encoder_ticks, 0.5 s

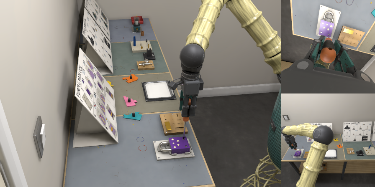R joints 138 18 64 108 -47 -72 63, 581 89 192, 0 1 -100, 17 -99 -1, 30. Torso joints 479. Base. Camera 679 1081 930, 7 -83 -56, -100 -8 -1
3623,2253,2782,3280,1515,1230,2763,30,479,0,0,2048

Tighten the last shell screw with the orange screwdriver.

3741,2171,2642,3275,1651,1322,3346,21,478,0,0,2048
